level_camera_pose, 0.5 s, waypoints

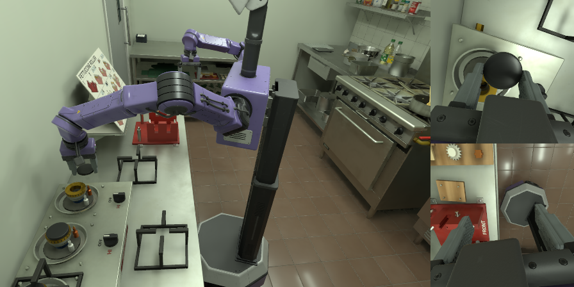R -100 524 1445, 0 100 0, 95 1 32, 94. L -391 609 707, -5 98 17, 96 0 27, 55. Base. Camera 771, 5 55 83, 100 -9 0
R475631611500600500595501532094 L402652427495598517596500527055 B500500500

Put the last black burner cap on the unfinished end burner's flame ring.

L398655411497599517599500515045
